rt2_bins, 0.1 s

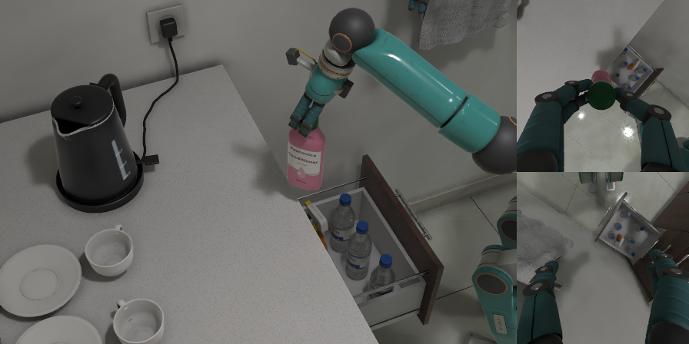R 440 -6 936, 0 0 -100, 0 100 0, 126, tips 0 -75 146, 12 74 147, -12 74 147. L 461 514 960, 30 -1 -95, -1 -100 1, 29, tips 0 23 145, 12 -22 146, -12 -24 147. Camera 3 1401 1920, 36 -56 -74, -85 -52 -2

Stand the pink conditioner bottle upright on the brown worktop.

0 128 128 128 128 128 128 0 128 128 128 128 128 128 128 128 128 133 144 124 129 128 129 227 128 128 128 128 128 128 128 128 128
